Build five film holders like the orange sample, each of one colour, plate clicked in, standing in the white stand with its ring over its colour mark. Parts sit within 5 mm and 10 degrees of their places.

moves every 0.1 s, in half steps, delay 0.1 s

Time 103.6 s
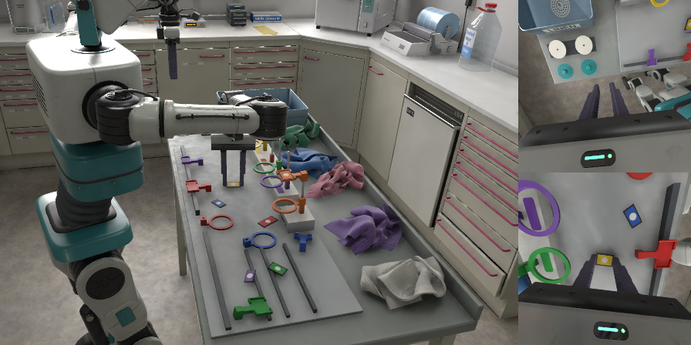C529 R484680551500600500400500495040e506596481 L428623633500600500524500403024e356572642

R482412508502524501500
R471394518503546499500e495444516
R466390533503566499500e488440535
R476396556502576501500e480440553
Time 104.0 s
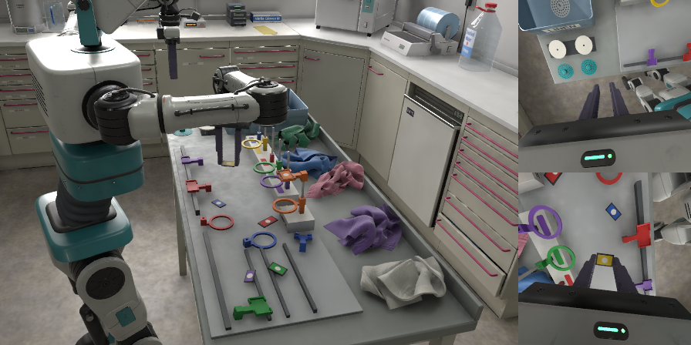C529 R479660553501600502402500520040e506587481 L428622633500600500524500403024e356572642

R494404573502578501500
R518418587503578499500
R536434596503578499500
R555452600503578499500
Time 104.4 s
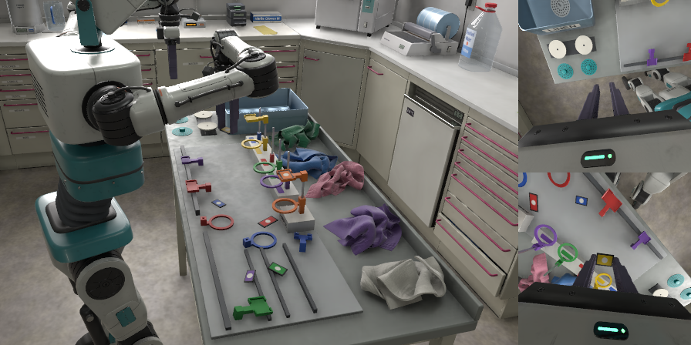C529 R480640570502600502430500571040e500576494 L428623633500600500524500403024e356572642

R566468597504574498500
R567492587502558497500
R562512572502536497500
R540522542502518497500
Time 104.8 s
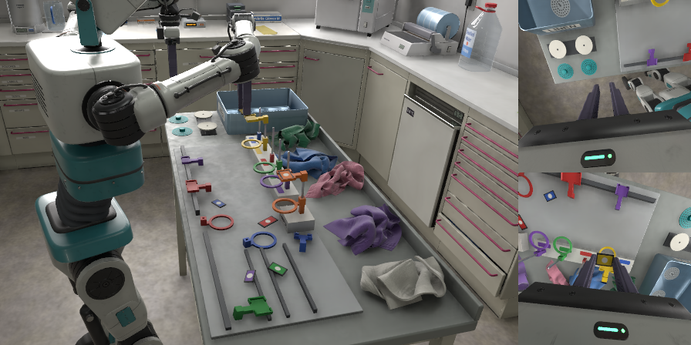C529 R492635590503600501471499596040e489573512 L428623633500600500524500403024e356572642

R520520517
hold
R504506500
hold
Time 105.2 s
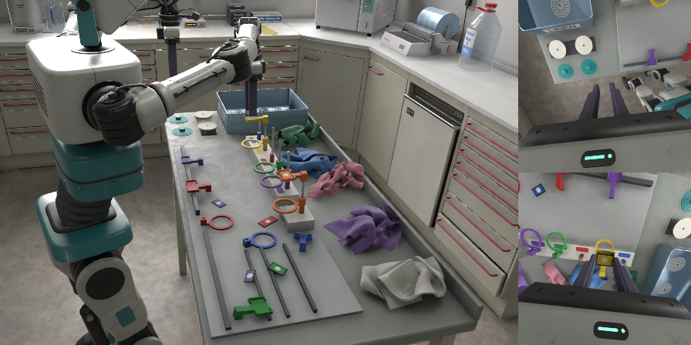C529 R496638594504600502476499597040e485576518 L428622633500600500524500403024e356572642

R500502500
hold
hold
hold
R502506501
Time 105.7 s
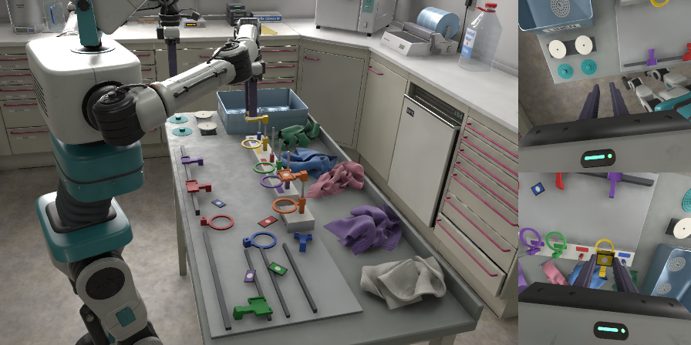C529 R496639594505600502476499597040e485576518 L428623633500600500524500403024e356572642

R502510501499500497500
R500512500
R500512500
hold
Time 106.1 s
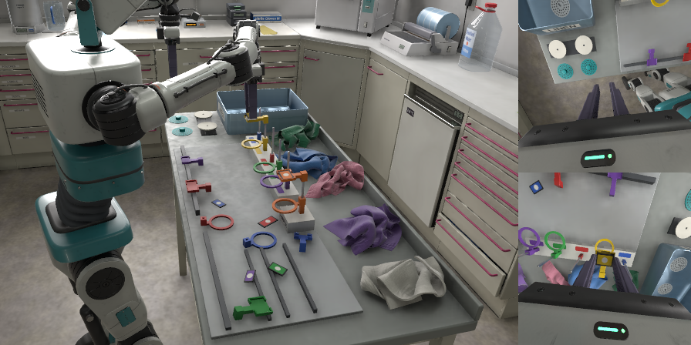C529 R497641594506600502476499597040e485577518 L428623633500600500524500403024e356572642

R500504500500500500506
hold
hold
hold
hold
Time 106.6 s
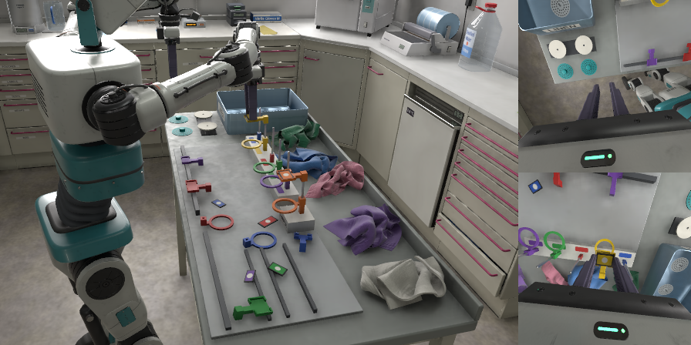C529 R497641594506600502476499597047e485578518 L428623633500600500524500403024e356572642

hold
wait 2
R503496499501500494460
R504494500503500483460
R506492501506500474460
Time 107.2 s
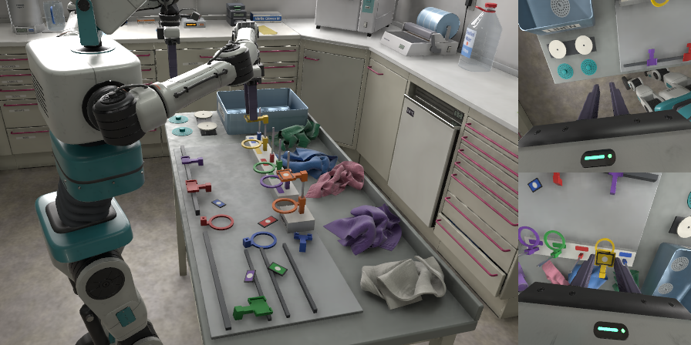C529 R497641594509600503476500597046e486577517 L428623633500600500524500403024e356572642

R506492501508500467500
R506494501508498467475
R506498501508498470500
R506506501505500480500
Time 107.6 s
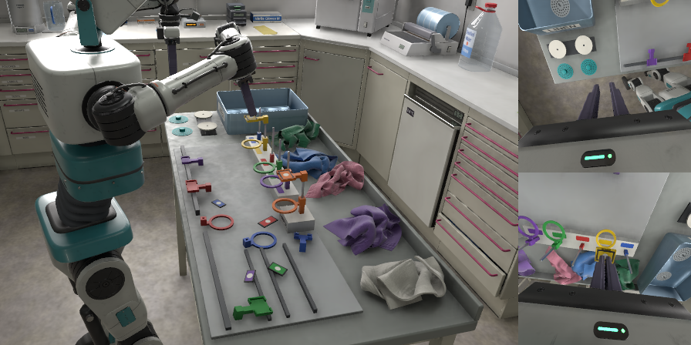C529 R498640594532594509475500597003e487572514 L428623633500600500524500403024e356572642

R502514501
R499518502
R500520500
R503524499
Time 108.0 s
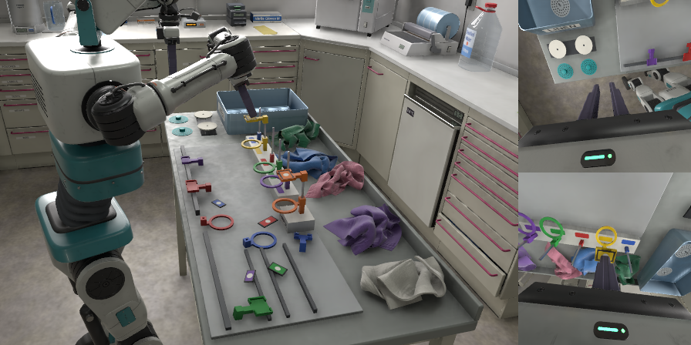C529 R498641594538592510475499597000e487571514 L428622633500600500524500403024e356572642

R504528498
hold
hold
hold
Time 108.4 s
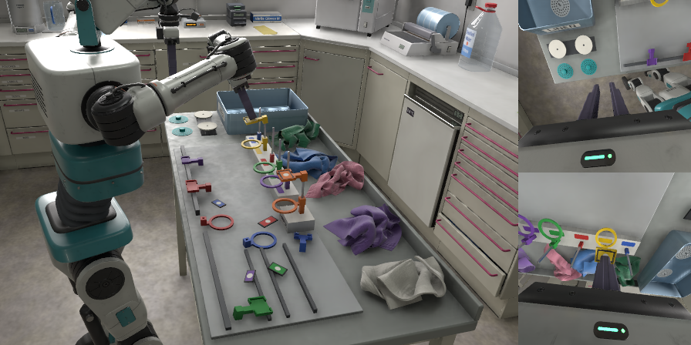C529 R498643594538592511475499597000e487572514 L428623633500600500524500403024e356572642

hold
R505506499
R504490500
R497466498499500502500
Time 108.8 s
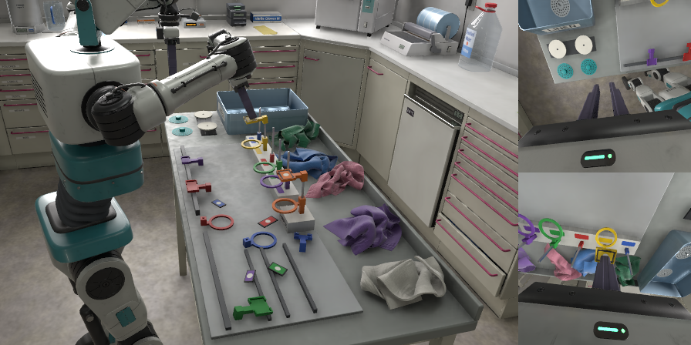C529 R498642594538592510475499597000e487572514 L428623633500600500524500403024e356572642

R480446495500500504500
R445464486497500512500
R410502479495500520529
R393544473492500525500e501514505
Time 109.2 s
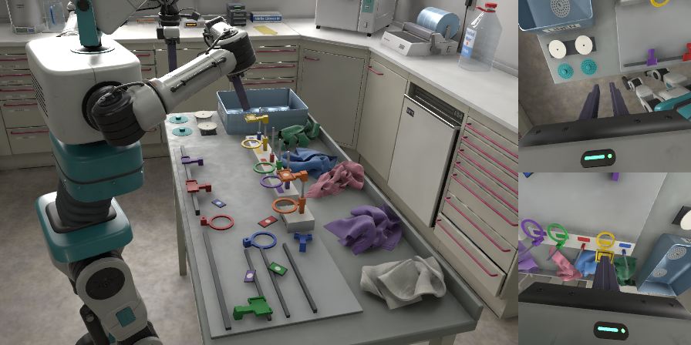C529 R490635592532594509475499597000e486568513 L428622633500600500524500403024e356572642

R390570474493500528500e505528508
R394586474493500528500
R403592475493500528500
R419596480494500526500
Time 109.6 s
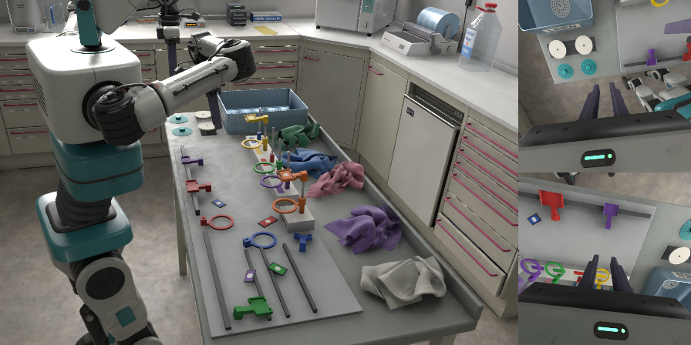C529 R464653586510599503475500597029e488577515 L428622633500600500524500403024e356572642

R436592485495500520500
R463568492497500512500
R484542495
R497522498
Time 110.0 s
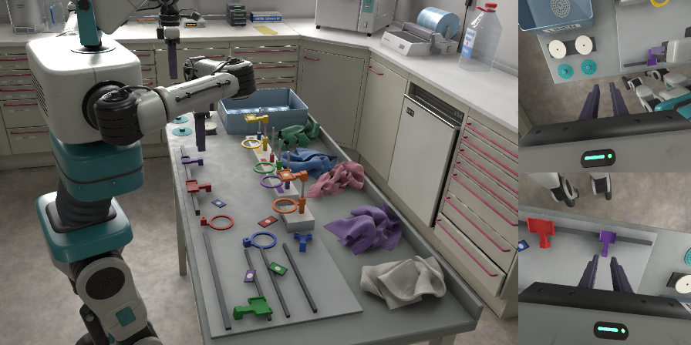C529 R455667583500600500475500597029e488586517 L428623633500600500524500403024e356572642

hold
R500502500
hold
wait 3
R499516502502500501500
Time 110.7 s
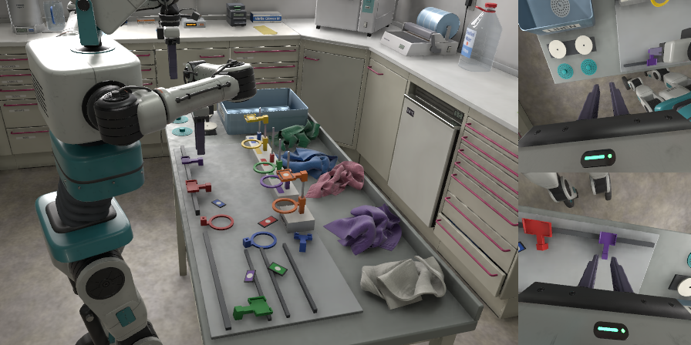C529 R455669583500600500475500597029e488587517 L428623633500600500524500403024e356572642

R499532502
R500540500
R502538501
R500530500
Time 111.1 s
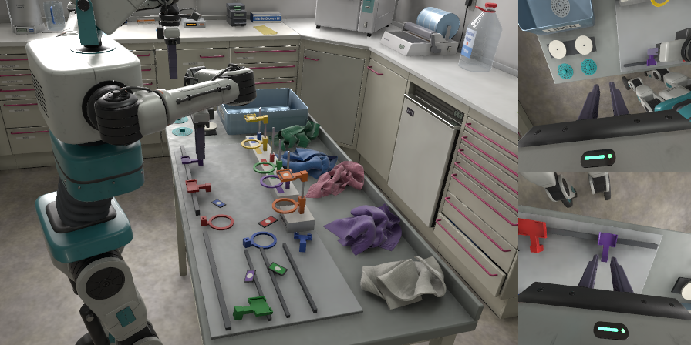C529 R455675583499600501475499597029e488590517 L428623633500600500524500403024e356572642

R499518502
R500510500
R500506500
hold
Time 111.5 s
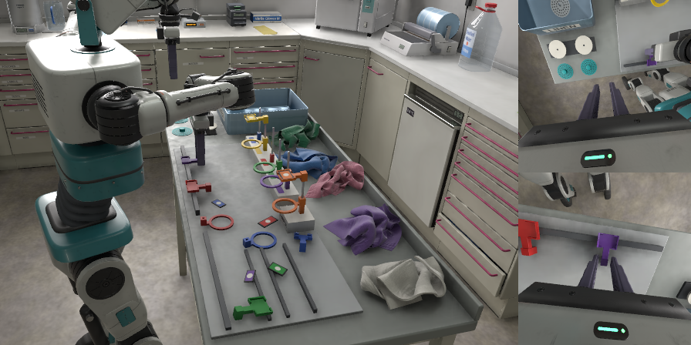C529 R455680583499600501475499597029e488593517 L428623633500600500524500403024e356572642

hold
R500500500500500500471
hold
hold
hold
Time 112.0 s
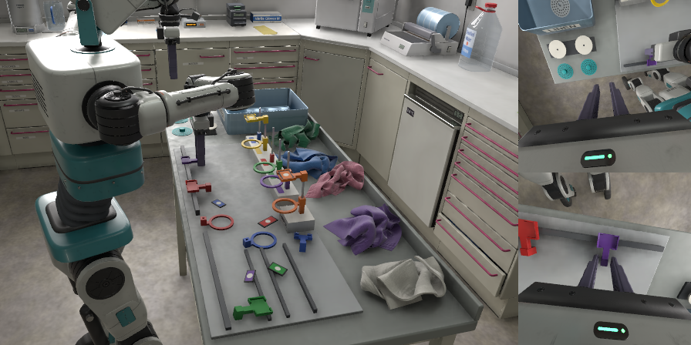C529 R455680584499600501475499597021e488593517 L428623633500600500524500403024e356572642

hold
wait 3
R500490500
R503474499
R509448493
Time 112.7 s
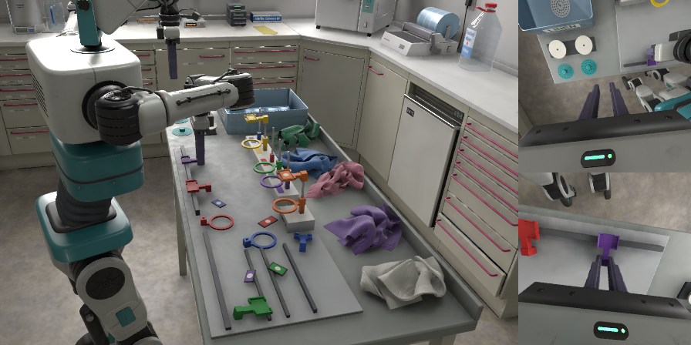C529 R455679584499600501475499597015e488593517 L428623633500600500524500403024e356572642

R521426484
R542416469
R565418453
R579426442
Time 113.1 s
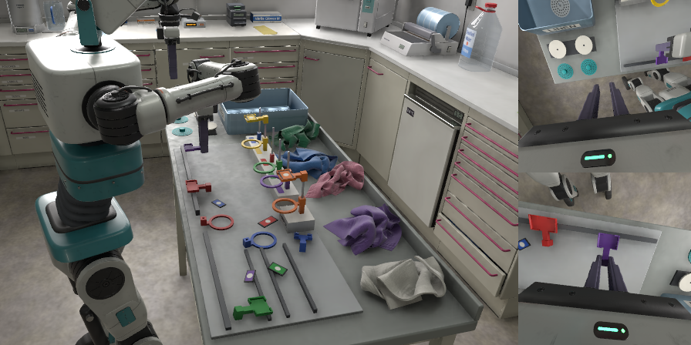C529 R460665580500600502475498597015e492585512 L428623633500600500524500403024e356572642

R583434438498500499500
R587440436
R590444435
R593448434498500499500e519474421
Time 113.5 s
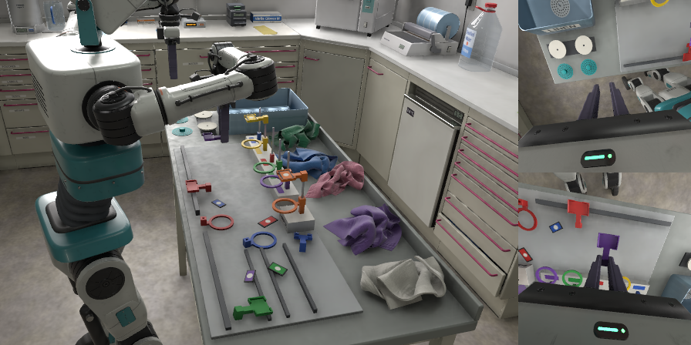C529 R478650567500600502475498597015e501577494 L428623633500600500524500403024e356572642

R592454431498500496500
R595458431
R595464431
R598472430498502499500
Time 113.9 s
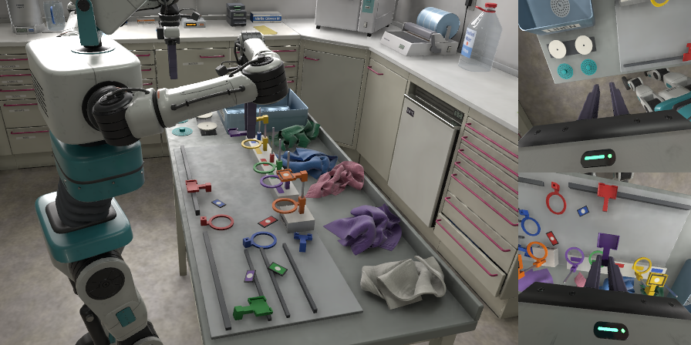C529 R499639552501600501475499597015e504573476 L428623633500600500524500403024e356572642

R595480431
R581498441
R563514453
R536520475e500504481
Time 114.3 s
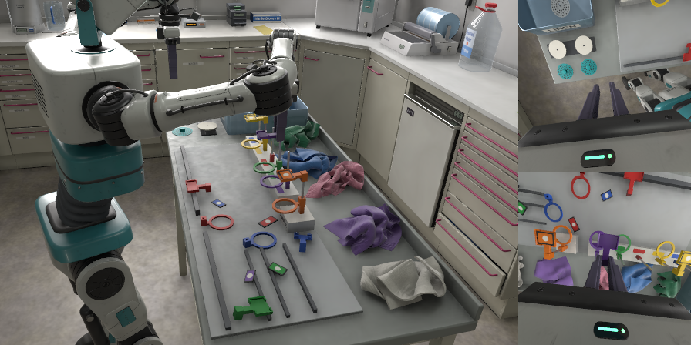C529 R519635538501600501476499597015e505575463 L428622633500600500524500403024e356572642

R514516492
R503508499
R500504500
hold
